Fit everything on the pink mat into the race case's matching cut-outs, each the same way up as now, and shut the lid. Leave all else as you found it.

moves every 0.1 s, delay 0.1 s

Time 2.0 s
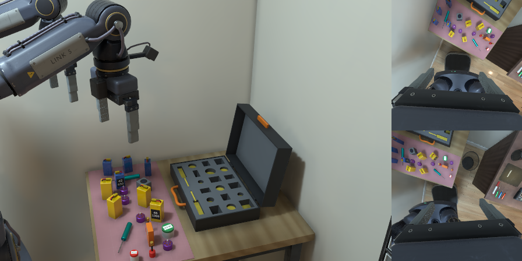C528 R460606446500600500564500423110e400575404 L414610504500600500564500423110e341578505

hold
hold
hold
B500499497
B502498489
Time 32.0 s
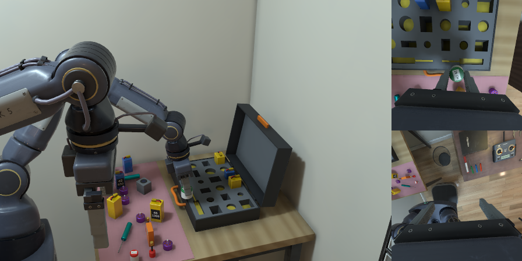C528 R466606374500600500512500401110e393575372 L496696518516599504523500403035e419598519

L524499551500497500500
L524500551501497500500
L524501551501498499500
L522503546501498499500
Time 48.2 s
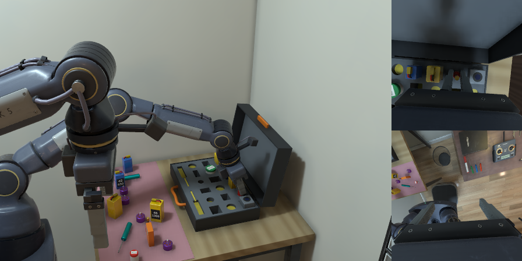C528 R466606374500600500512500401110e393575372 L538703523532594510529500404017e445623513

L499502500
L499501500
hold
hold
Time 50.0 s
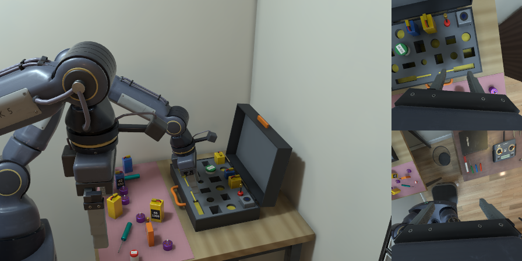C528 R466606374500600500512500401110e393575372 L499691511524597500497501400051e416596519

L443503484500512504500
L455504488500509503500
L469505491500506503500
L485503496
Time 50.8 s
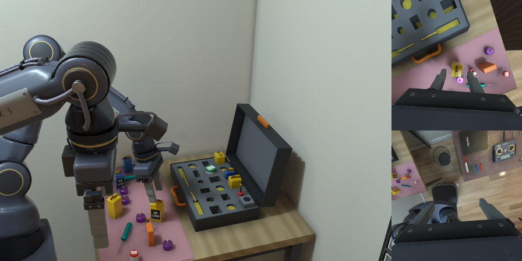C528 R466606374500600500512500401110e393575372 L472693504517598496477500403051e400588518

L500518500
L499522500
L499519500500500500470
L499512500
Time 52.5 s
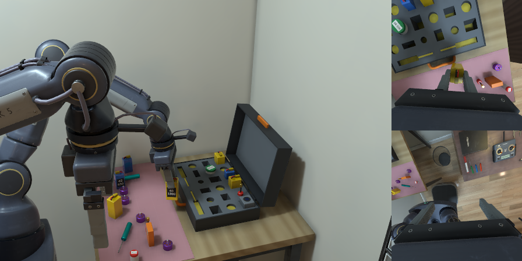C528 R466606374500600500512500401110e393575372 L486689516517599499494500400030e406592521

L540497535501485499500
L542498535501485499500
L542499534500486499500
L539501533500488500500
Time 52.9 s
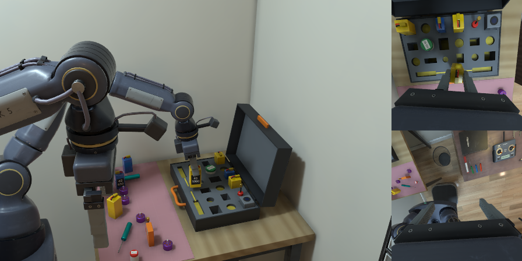C528 R466606374500600500512500401110e393575372 L503688531517599502515500401030e419601523

L536502531501490500500
L527505524501493499500
L516506513501496499500
L506504506
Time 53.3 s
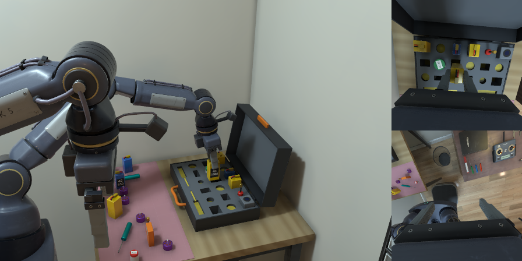C528 R467606375500600500512500401110e393575372 L517691543516599504528500404030e432613523

L502500501
hold
hold
L499500499
L499502499
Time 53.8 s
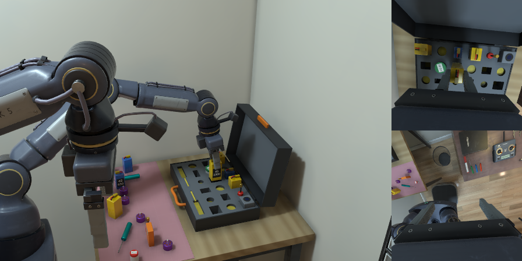C528 R466606374500600500512500401110e393575372 L518691544516599505529500404030e434616523

L499504500
L499505500
L499509499
L499514499
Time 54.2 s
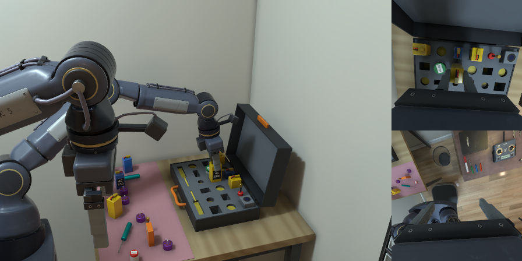C528 R466606374500600500512500401110e393575372 L518694544516599505529500404030e434617524

L499515499
L499514499
L499509500
L499506500500500500511
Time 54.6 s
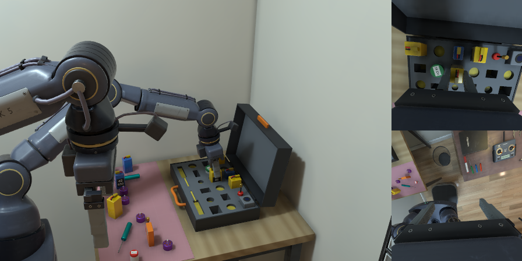C528 R466606375500600500512500401110e393575372 L518700543516599505529500404030e435618524

L499503499
hold
L499499499
hold
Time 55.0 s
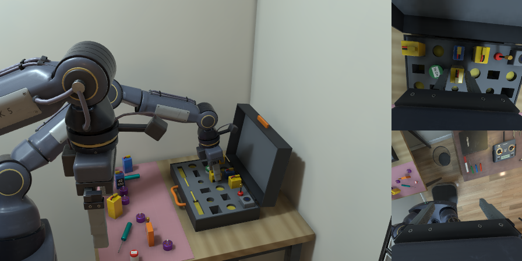C528 R466606374500600500512500401110e393575372 L518702543516599505529500404041e436619524

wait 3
L495486499500501500500
L489474497500503500500
L471476492500508499500
L452488488500513500508e459465510
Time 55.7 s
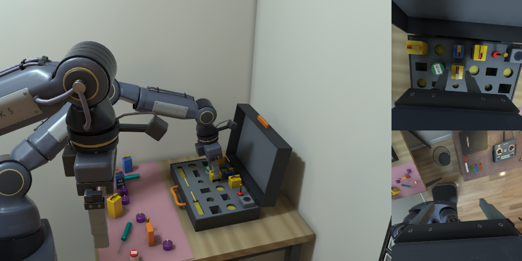C528 R466606375500600500512500401110e393575372 L516697543517599505527500404041e433616524

L442496486500516500500e453466510
L442498485500519500500e455471507
L444499485500521500500
L443499485500522501500
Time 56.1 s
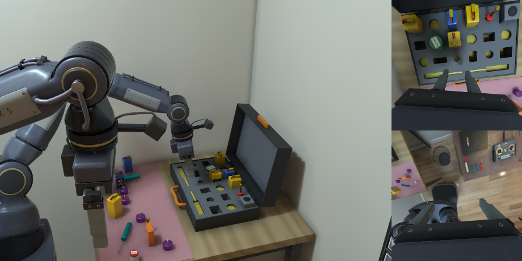C528 R466606374500600500512500401110e393575372 L492694537518598501501501400046e410599528

L443500485499522501500
L443500485499522500500
L443502485499521500500
L443504485500520501500
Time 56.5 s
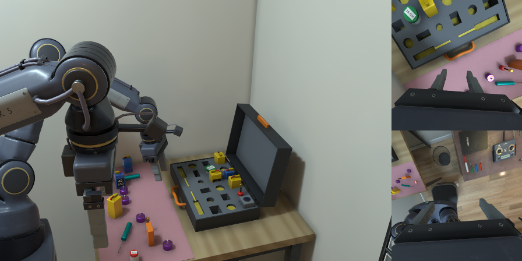C528 R466606375500600500512500401110e393575372 L468694531517598495469501405049e392590525

L445511486500519501500
L451517487500516500500
L466521491499512500500
L482520495500507501500
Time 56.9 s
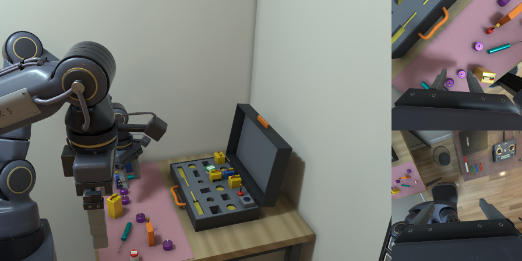C528 R466606374500600500512500401110e393575372 L448699526516598491448501415049e384586521

L492513498500503501500
L498504499500501500500
L499499500
hold
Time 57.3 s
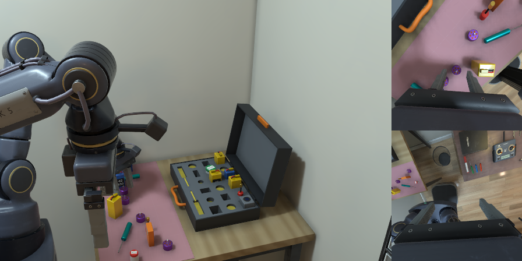C528 R466606374500600500512500401110e393575372 L444704524514598490442500418049e385587523

L499500500
L499508500
L499516500
L499518500
L499516500500500500470
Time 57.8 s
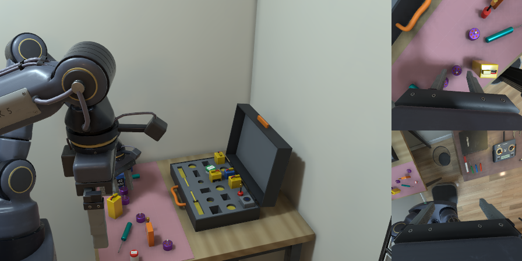C528 R466606374500600500512500401110e393575372 L444708525514598490442500418049e387589525

L499510499
L499505499
L499502499
hold
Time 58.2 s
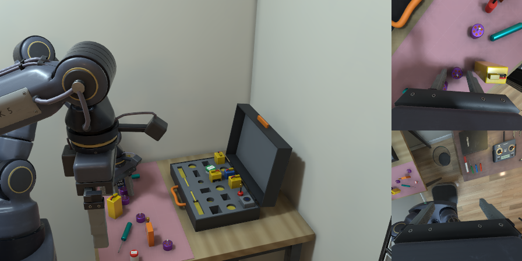C528 R466606375500600500512500401110e393575372 L444713525514598490442500418039e390591528

hold
hold
hold
hold
L501483500500498500490
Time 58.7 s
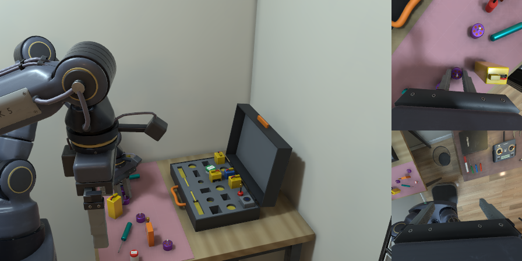C528 R466606374500600500512500401110e393575372 L444713525514598490442500418027e390592528

L505468500500495500500
L517459501500490500500
L531461502500487500500
L544468503500484500500
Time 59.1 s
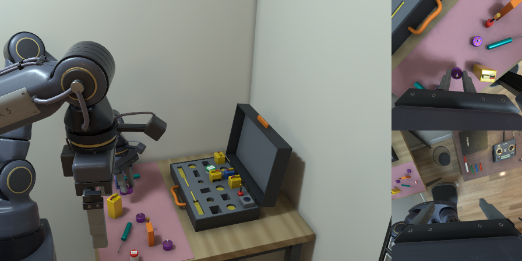C528 R466606374500600500512500401110e393575372 L449700525515598492451500413027e386587522

L551479504500482500500
L553490504500481500500e531515513
L556494504500481500500
L557497504500480499500
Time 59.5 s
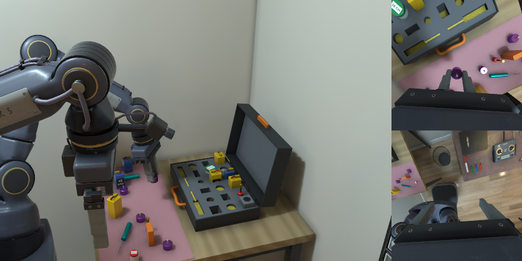C528 R466606374500600500512500401110e393575372 L471693527516599496475500403027e394590524

L556499504500480499500
L556499504500480499500
L555499505501481499500
L556500505501482499500
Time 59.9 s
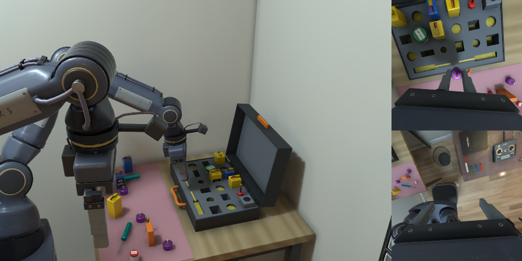C528 R466606375500600500512500401110e393575372 L498692529517599501508499400027e417601525

L556502504501484499500
L549507504500487499500
L540513503500490499500
L523519502
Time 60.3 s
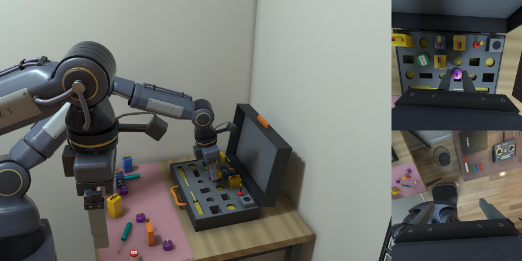C528 R466606374500600500512500401110e393575372 L520696531517599504528499404027e435614520

L507520500
L499512500
L498504500500500500500
hold
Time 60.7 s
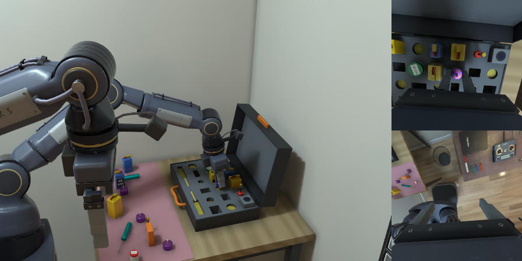C528 R466606374500600500512500401110e393575372 L522701531517598505529500404027e438618520

hold
L499501500
L498503500
L498505500500500501500
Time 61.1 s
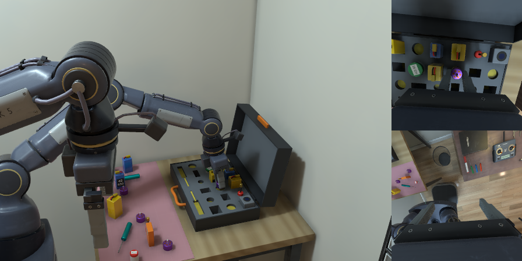C528 R466606374500600500512500401110e393575372 L522702531517598505529500404027e438618520

L499505500
L499504500
L499503500500500500512
hold
